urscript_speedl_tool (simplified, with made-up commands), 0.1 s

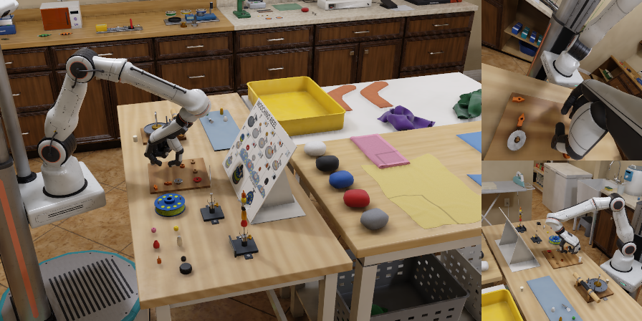R -300 962 1730, 0 100 0, -97 0 23, 10, tips 24 44 154, 25 89 157, 9 62 105, -14 57 94, -30 56 85. Base. Camera 999, -1 48 88, 100 2 0

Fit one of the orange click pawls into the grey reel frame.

speedl(in_tool([0.024, -0.006, -0.011, 0.04, 0.00, -1.08]), a=5)
rq_move(236)
set_thumb([0.000, 0.000, 0.000])
set_index([0.000, 0.000, 0.000])
set_middle([0.000, 0.000, 0.000])
set_ring([0.000, 0.000, 0.000])
set_little([0.000, 0.000, 0.000])
set_base([0.000, 0.000, 0.00])
